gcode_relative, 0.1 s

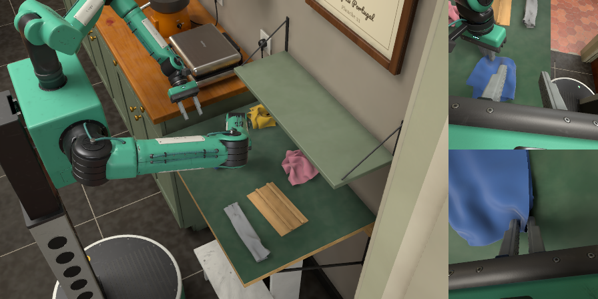R 603 -26 14, -5 1 -100, 96 -26 -5, 13. L 500 115 197, 0 -82 -57, -100 0 1, 48. Base. Camera 25 -1251 1504, 28 63 -72, 89 -45 -5

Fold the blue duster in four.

T1 G91 G1 X-1.4 Y-0.6 Z0.1 A0.0 B0.0 C0.0 S9.1
